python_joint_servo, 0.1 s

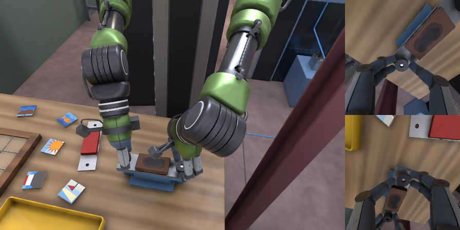R joints -1 -8 95 9 -48 166, 480 -201 79, 0 1 -100, -98 -19 0, 30, tips 0 -24 145, 12 23 147, -12 23 146. L joints -27 34 39 30 -99 48, 510 -60 77, 0 0 -100, -92 -39 0, 28, tips 0 23 145, 12 -22 146, -12 -22 146. Torso joints 841. Base. Camera 788 -119 558, -68 7 -73, 7 100 4
right.servo_j([-0.018, -0.136, 1.661, 0.157, -0.835, 2.904])
right.gripper.move(0.030)
right.move_thumb(0.000, -0.024, 0.145)
right.move_index(0.012, 0.023, 0.147)
right.move_middle(-0.012, 0.023, 0.146)
left.servo_j([-0.473, 0.585, 0.679, 0.524, -1.732, 0.835])
left.gripper.move(0.028)
left.move_thumb(0.000, 0.023, 0.145)
left.move_index(0.012, -0.022, 0.146)
left.move_middle(-0.012, -0.022, 0.146)
torso.move(0.841)
base.move(0.000, 0.000, 0.000)

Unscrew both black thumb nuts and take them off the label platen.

right.servo_j([-0.019, -0.135, 1.661, 0.157, -0.836, 2.903])
right.move_index(0.012, 0.022, 0.147)
right.move_middle(-0.012, 0.022, 0.146)
left.servo_j([-0.474, 0.587, 0.676, 0.522, -1.730, 0.832])
left.move_thumb(0.000, 0.022, 0.145)
left.move_middle(-0.012, -0.022, 0.147)
